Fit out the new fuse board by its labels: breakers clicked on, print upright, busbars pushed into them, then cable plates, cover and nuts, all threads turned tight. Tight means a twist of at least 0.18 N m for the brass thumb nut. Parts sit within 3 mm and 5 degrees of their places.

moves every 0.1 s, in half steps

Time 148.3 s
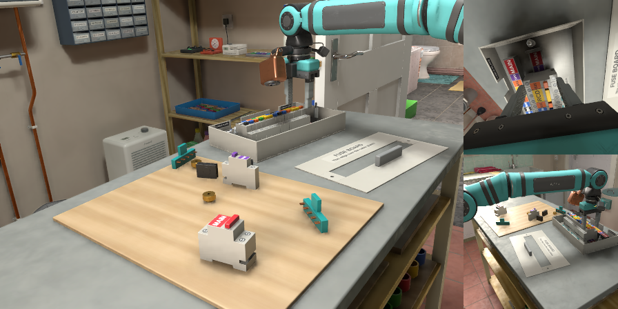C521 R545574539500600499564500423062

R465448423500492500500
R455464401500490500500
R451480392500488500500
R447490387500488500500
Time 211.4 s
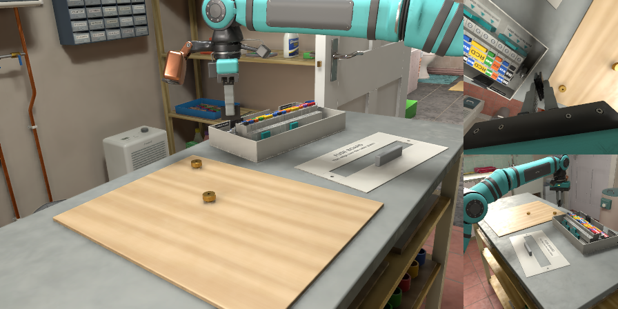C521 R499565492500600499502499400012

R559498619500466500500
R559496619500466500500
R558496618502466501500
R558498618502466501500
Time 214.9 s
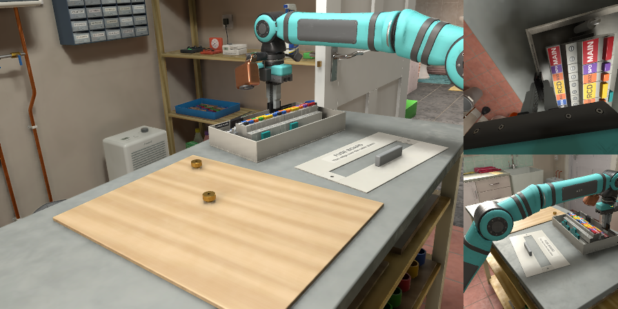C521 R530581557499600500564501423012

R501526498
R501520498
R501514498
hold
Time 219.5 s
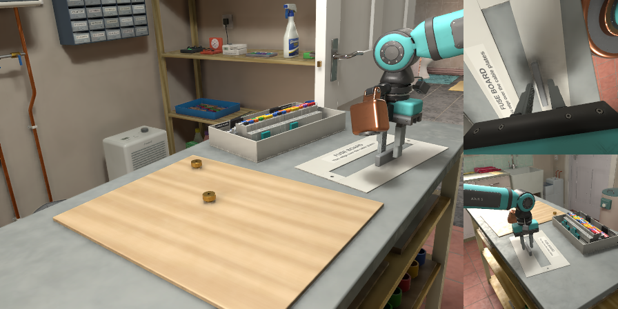C521 R588589472500600500564500423028

hold
hold
R500498500
hold
R502498501
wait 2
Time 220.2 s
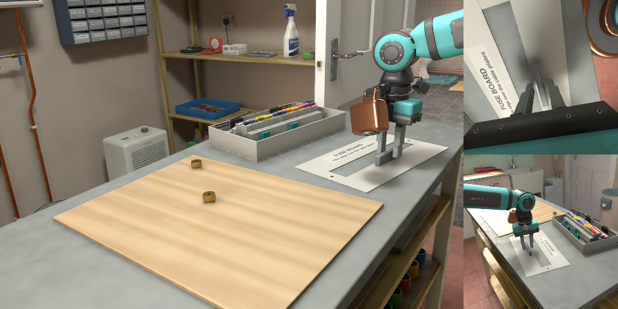C521 R588589473500600500564500423028

hold
R501498498500500500472
hold
hold
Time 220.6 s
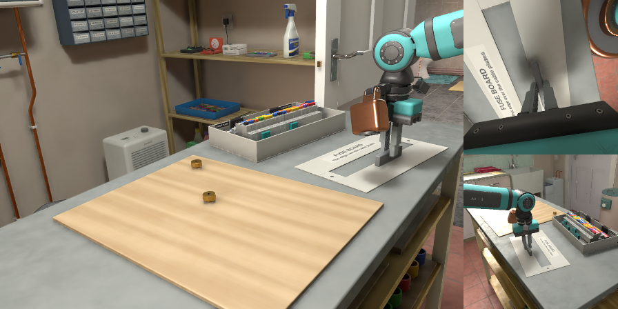C521 R588589473500600500564500423012

hold
R501494498
R501476498
R503450499
R502416501
R499390502
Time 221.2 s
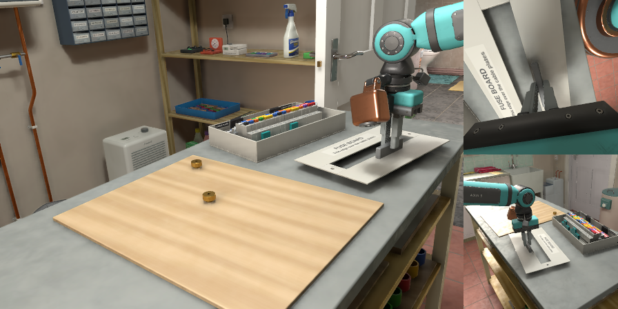C521 R588583473500600499564499423012

R485386514
R466396531
R441432556
R422464573
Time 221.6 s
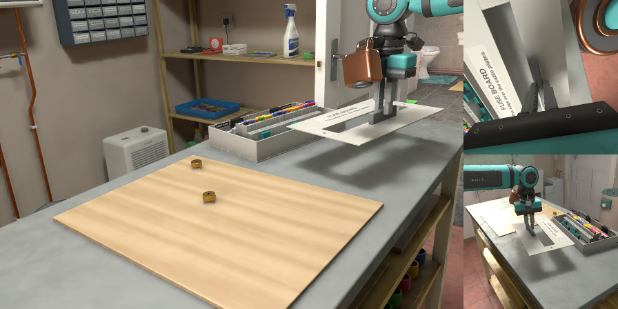C521 R582565478500600499564500423012

R409488584
R408494586
R408496586
R410496587
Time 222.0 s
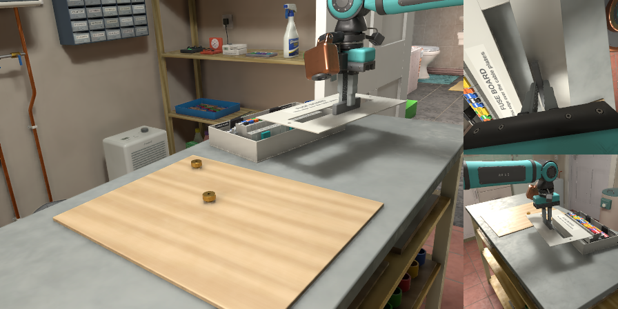C521 R565564493501600499564499423012

R408496586
R408496586
R408496586
R412498583
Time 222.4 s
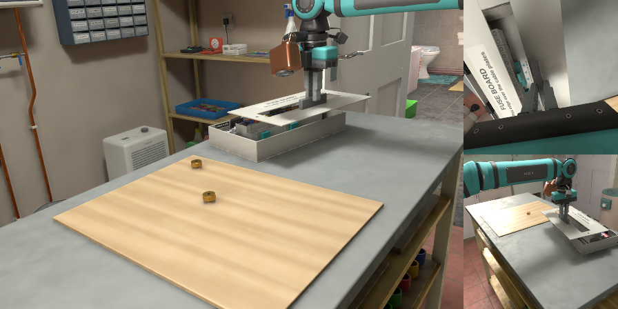C521 R548564510500600499564499423012

R427508569
R446514550
R474516526
R490512510
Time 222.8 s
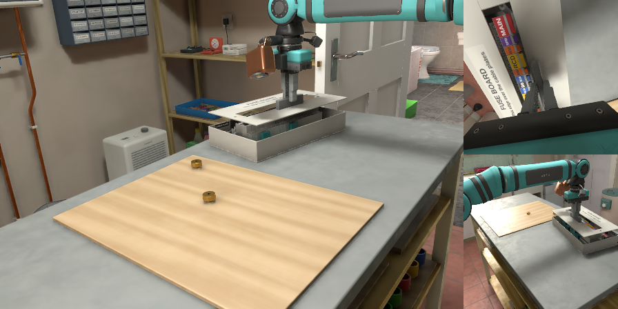C521 R537566520500600499564499423012

hold
R503500499
R503496499
hold
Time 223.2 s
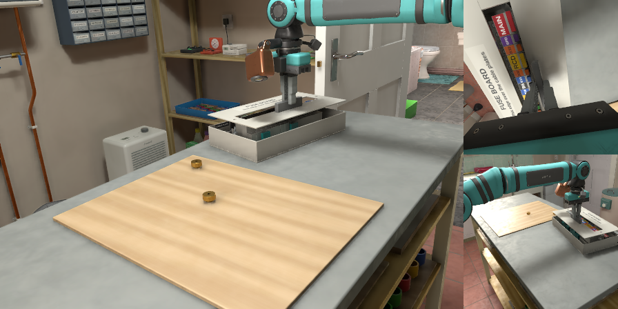C521 R536568520500600500564499423012

hold
hold
R501506498
R500516496
R500520496502500501500
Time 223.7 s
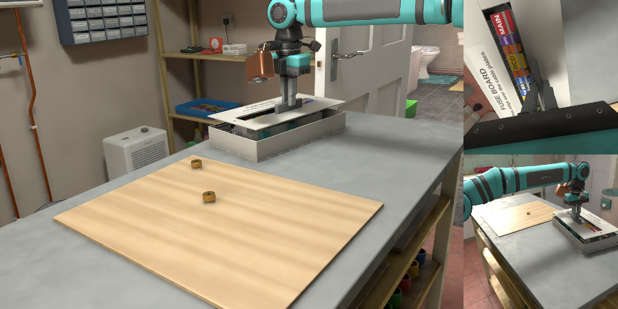C521 R536569520500600500564500423012

R502518497
R501514498
R503514499
R503512499
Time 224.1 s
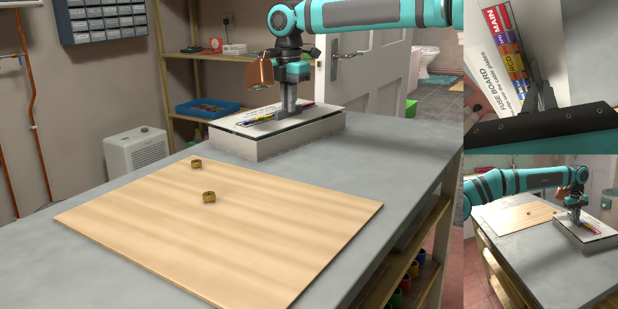C521 R536573520500600500564500423012

R503510499
R501504498
hold
hold
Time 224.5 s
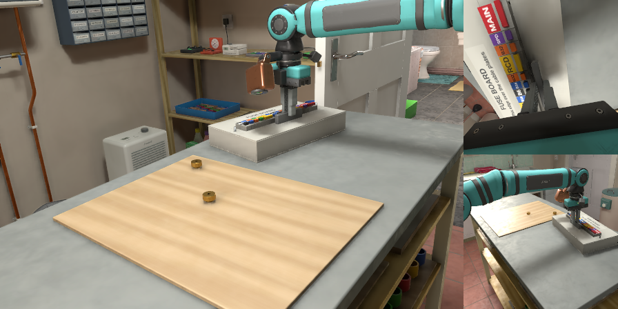C521 R536576520500600500564500423012

R502500501500500500510
R502500501500500500507
hold
hold
R501494498
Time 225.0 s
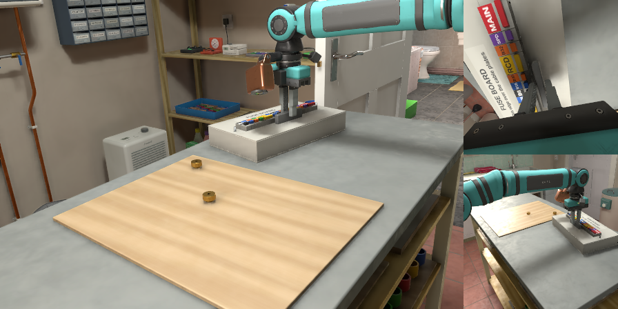C521 R536576520500600500564500423019

R500476496
R497458489
R481452460500498500500
R462462428500494500500
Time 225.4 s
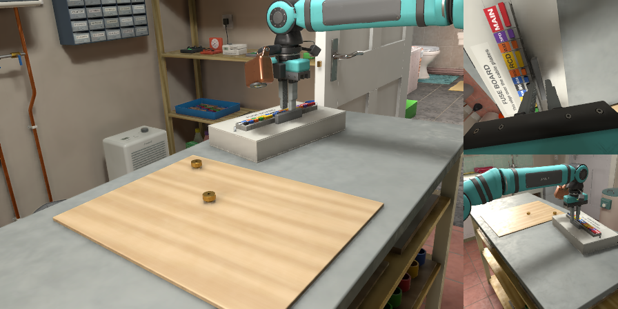C521 R535571518500600500564500423019

R446474401500492500500
R441484393500492500500
R440492390500494500500
R440496390500492500500
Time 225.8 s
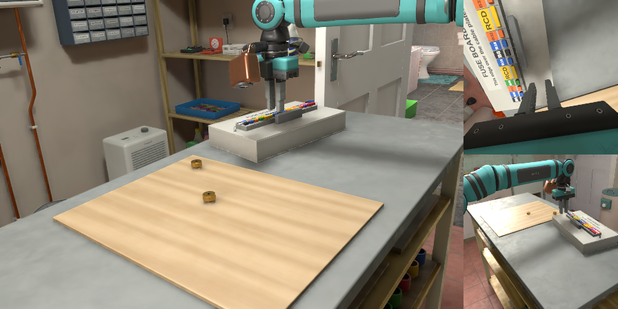C521 R524567499500600500567500426019

R439498388500492500500
R439498388499492502500
R441498389499492502500
R440498390499492502500
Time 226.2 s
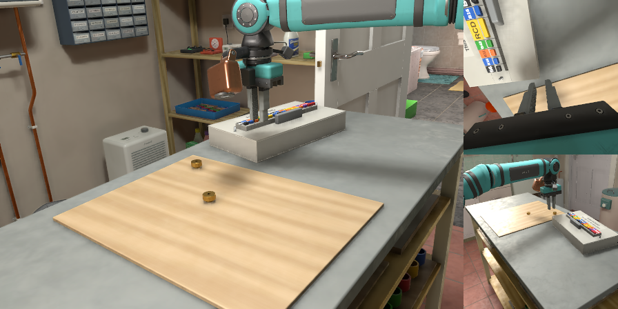C521 R513567479500600501571500430019

R440496390498492499500
R440498390498494499500
R440496390499494502500
R440500390499492502500
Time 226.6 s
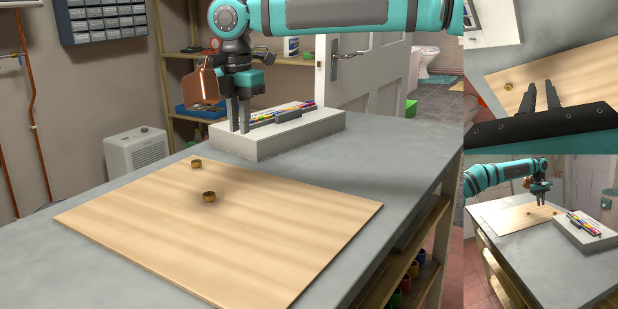C521 R501567459501600500574500433019

R442504391499492502500
R442512391500492500500
R445530398499492502500
R451546408499494502500
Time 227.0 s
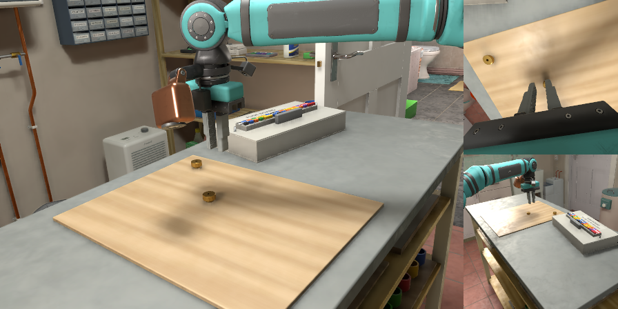C521 R490570439500600501577500437019

R467560436499496502500
R482560462
R494546485
R499528497
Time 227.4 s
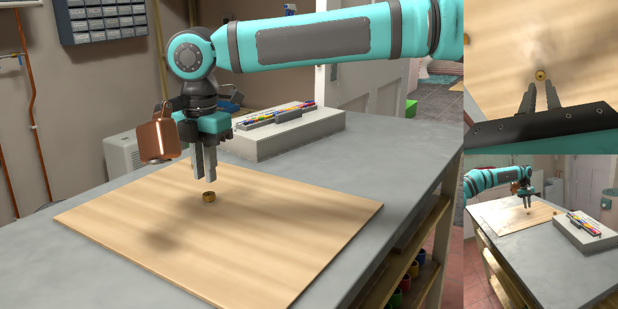C521 R485581430500600501578500438019

hold
R504502500
hold
hold
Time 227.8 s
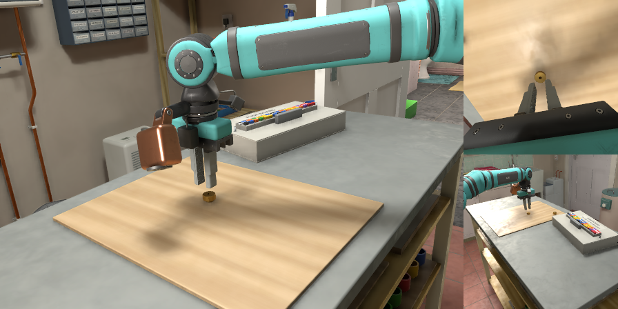C521 R485583430500600500578500438019

hold
R502496501
hold
hold
R503494502
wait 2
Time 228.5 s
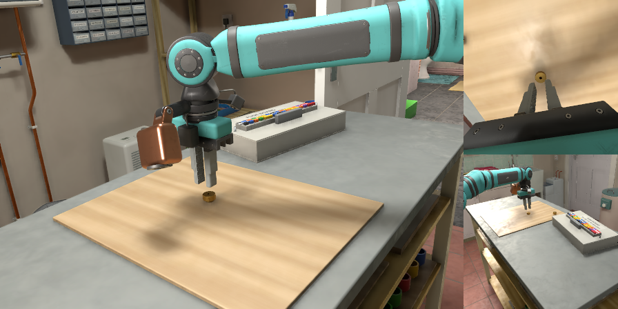C521 R485583430500600500578500438019

hold
R503504499500500500523
R504512500
R504524500
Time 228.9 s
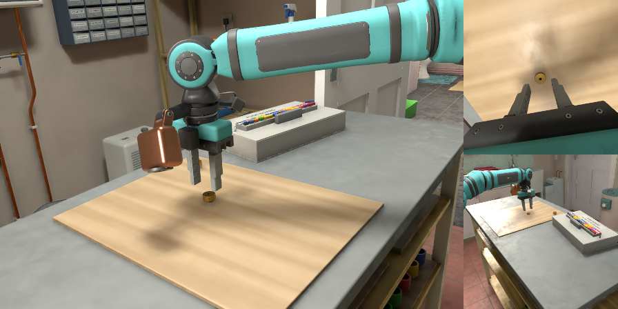C521 R485584430500600500578500438042

R503532502
R502534501
R503528499
R503514499
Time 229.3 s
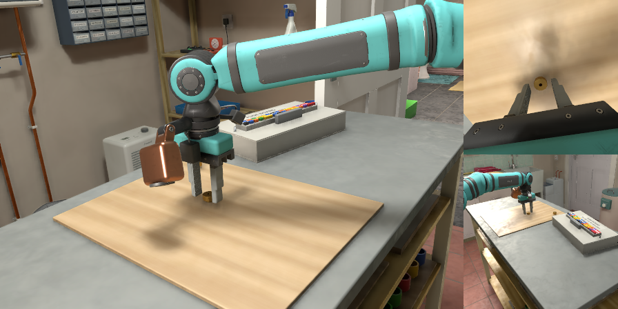C521 R485591430500600500578500438042

hold
hold
hold
R502498501498498499460
R502498501498498499460
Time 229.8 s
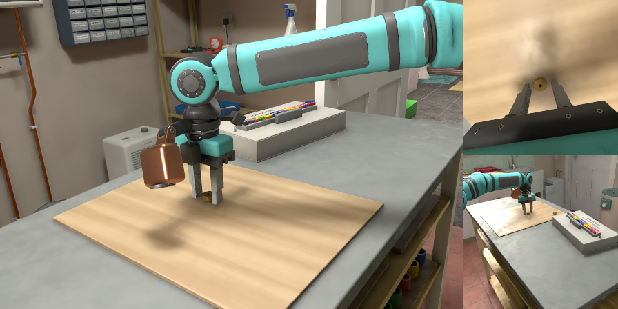C521 R485591430500600500579500439030

R502498501500500500460
R503496499
R503484499
R503464499
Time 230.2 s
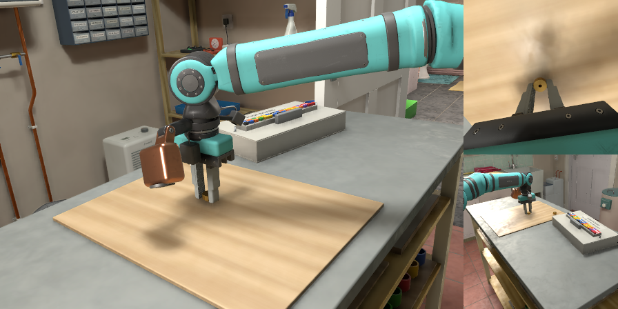C521 R485591430500600500579500438025

R502432504
R504404509
R509390526500498500500
R514394549500496500500
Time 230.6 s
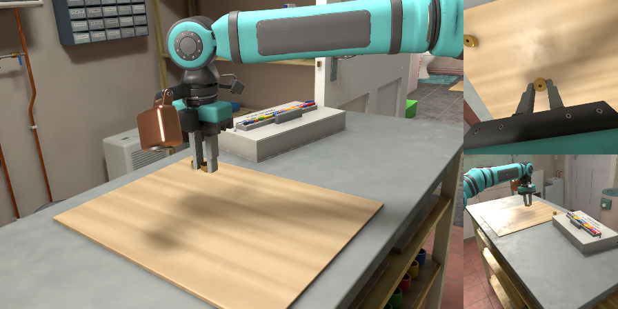C521 R486573433500600500579500439025

R518418579500492500500
R522452604500490500500
R526480620500490500500
R528492626501490498500
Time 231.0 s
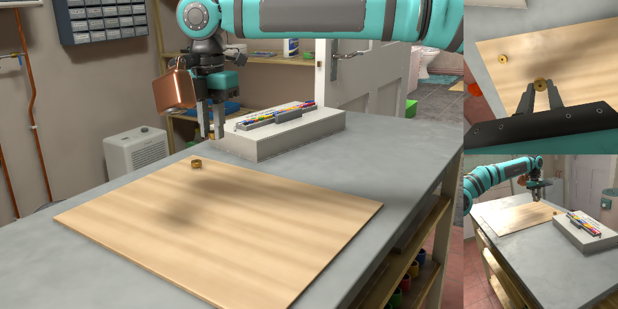C521 R489566452500600499583500444025

R528494626500488500500
R527496628502488501500
R527498628502490501500
R527498628503490499500
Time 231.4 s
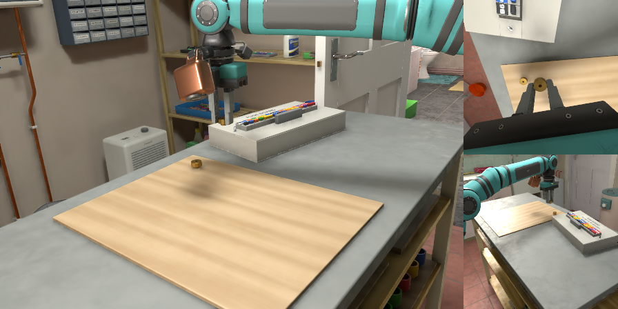C521 R494565475500600500586500450025

R528498626501490498500
R528502626500488500500
R525512611500490500500
R518526582
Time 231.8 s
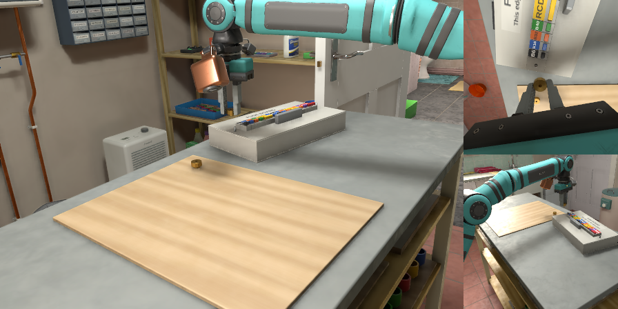C521 R498566495500600499590500455025

R513532546503496499500
R507528520
R505514507
R502504501
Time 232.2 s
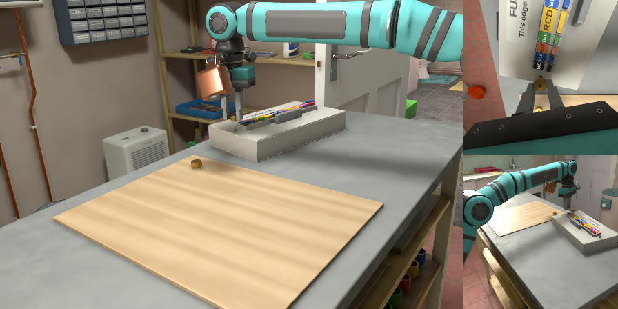C521 R499572501500600500590500457025

hold
R503498499
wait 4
R504498498
hold
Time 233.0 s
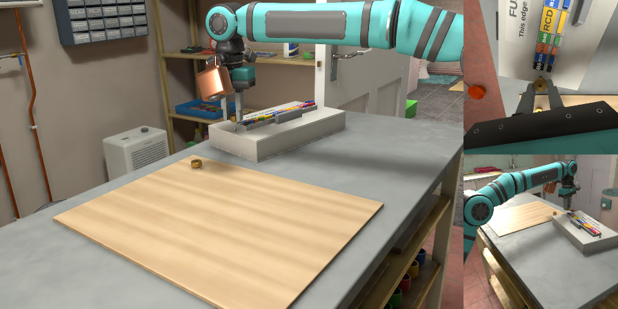C521 R499572501500600500590500457025

hold
hold
R504506500
R504512500499500502500
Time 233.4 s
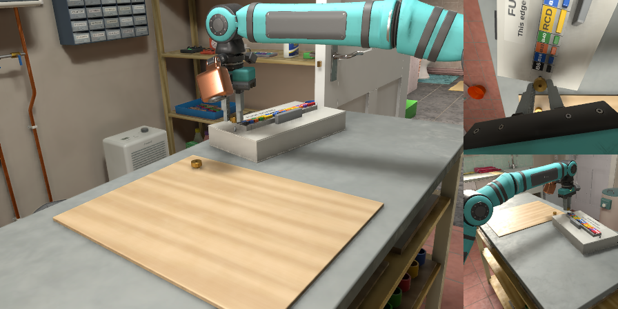C521 R499573501500600500590500457025

R504512500
hold
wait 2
R503498499
R502502501
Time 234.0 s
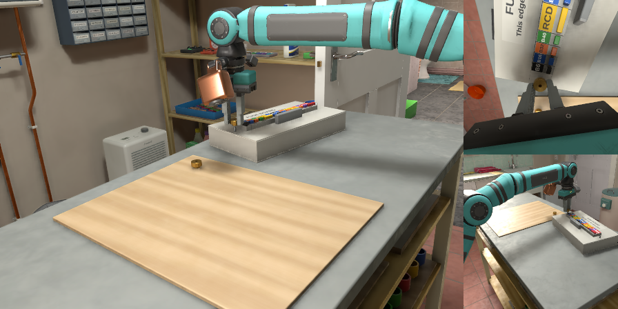C521 R499575501500600500590500457025

R502508501
R502516501498506499500
R500514500498534499500
R500510500500564500500
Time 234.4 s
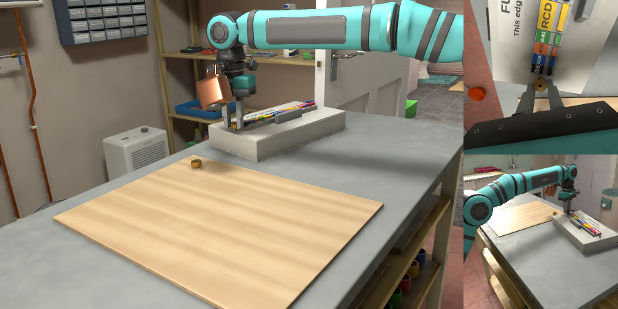C521 R499577501500600500589500455025

R499502502500584500500
R501500503500588500500
R501500503500590500500
R501500503500586500500
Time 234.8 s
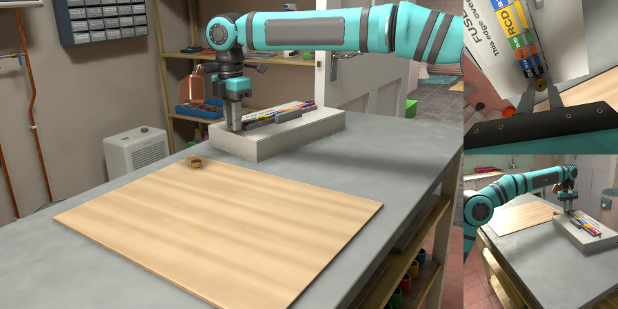C521 R499578501500600499555499417025

R502500501500560500500
R502500501
hold
hold
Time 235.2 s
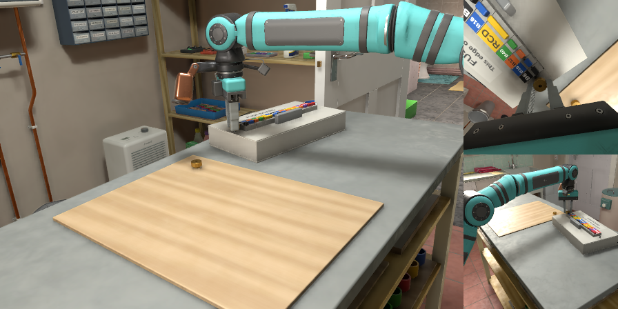C521 R499578502500600499525499403025

hold
R503500499500500500510
R503500499500500500508
hold
hold
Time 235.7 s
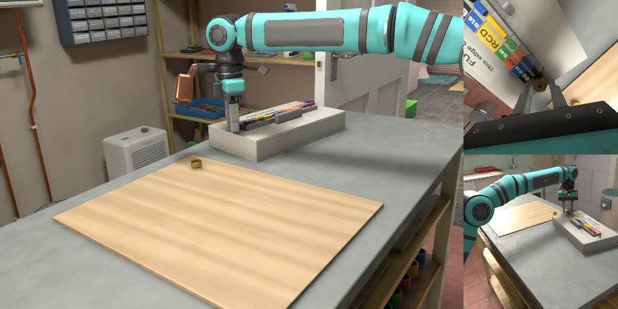C521 R498578502500600499524499403033

R504492500
R503478499
R504464500
R506468501
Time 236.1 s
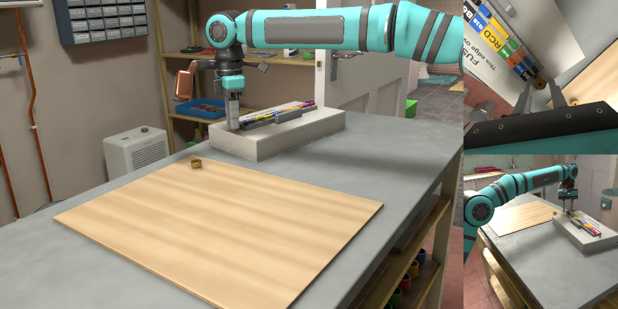C521 R499575502500600499525499403033

R510482503502494501500
R510494503500460500500
R506496501500424500500
R504498500500398500500
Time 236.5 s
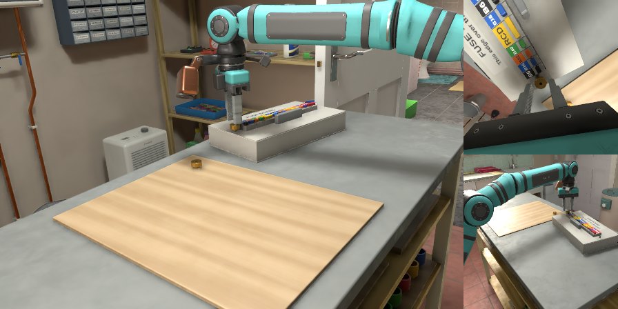C521 R500573502500600500545500411033

R503498499500390500500
R503496499500388500500
R503496499500390500500
R503498499500390500500
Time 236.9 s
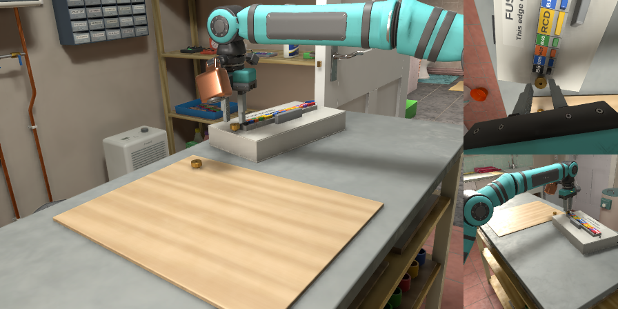C521 R500574502500600500592500461033

R503498499500390500500
R502496501500390500500
R502496501500390500500
R503496502500390500500
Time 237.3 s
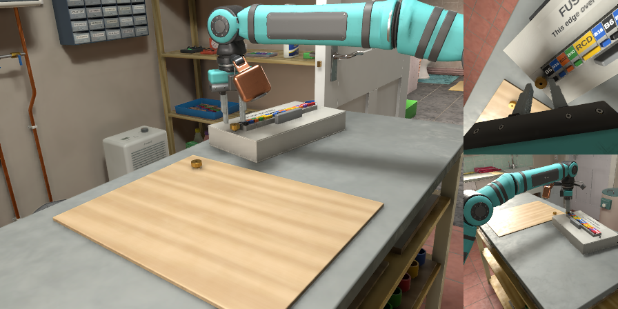C521 R500574502500600500595500530033

R503498499500396500500
R503496499500428500500
hold
hold
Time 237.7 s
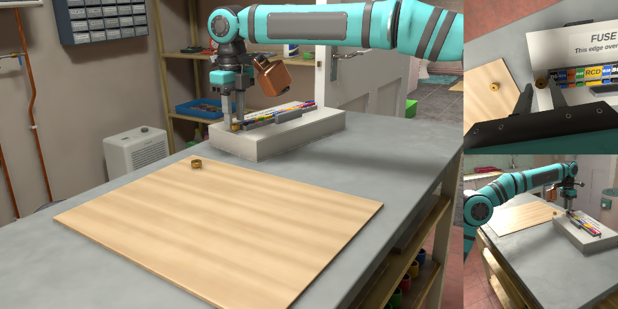C521 R500573502500600500570500572033

R504498500500500500500
hold
hold
R502496501500500500481
hold
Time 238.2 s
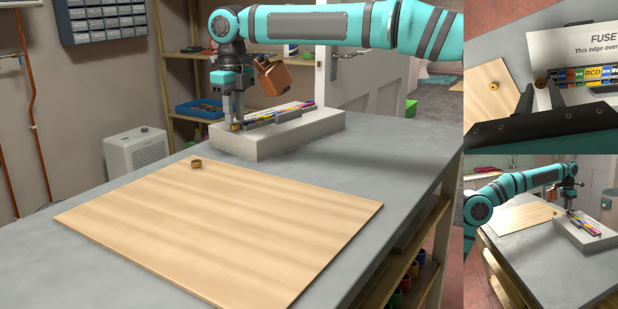C521 R500574502500600500569500572018

hold
hold
R503498499
R503506499
R503514499500508500500
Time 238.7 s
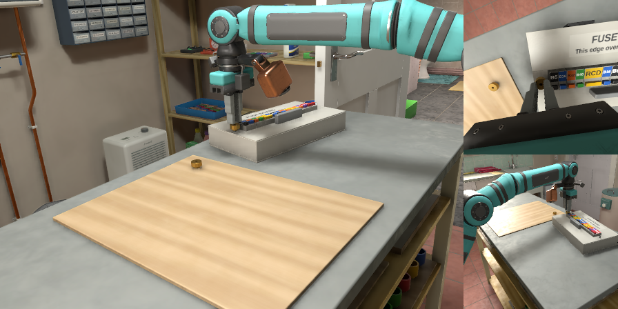C521 R500574502500600500570500572014

R503514499500546500500
R503506499500588500500
R503504499500618500500
R503504499498628499500
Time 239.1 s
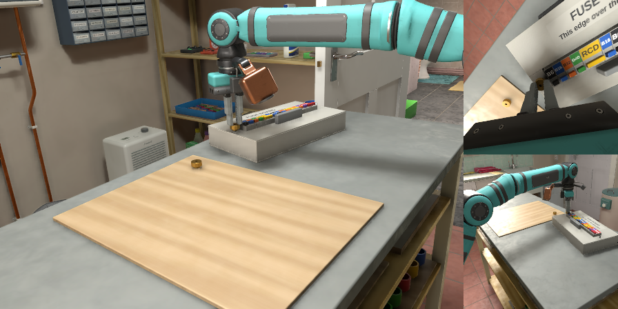C521 R500575502500600500597500525014

R503504499498630499500
R503504499500630500500
R503504499500630500500
R503504499500630500500
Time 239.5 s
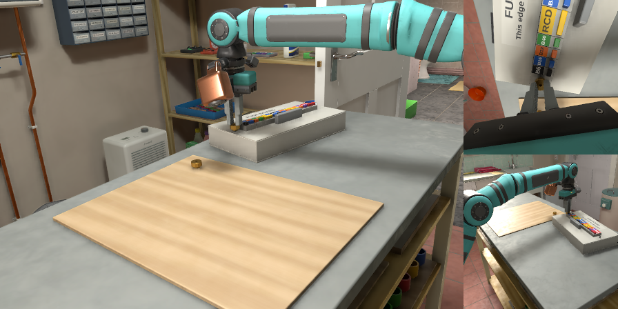C521 R500575502500600500584500446014

R502504501499630502500
R502504501500630500500
R502504501500630500500
R502504501500630500500
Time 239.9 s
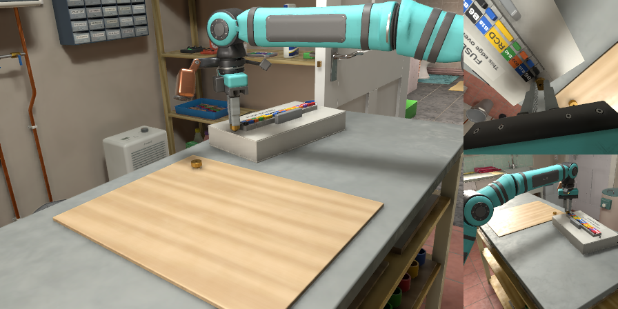C521 R500575502500600500518500402014

R503504499500630500500
R503504499500630500500
R504504500500630500500
R504504500500630500500
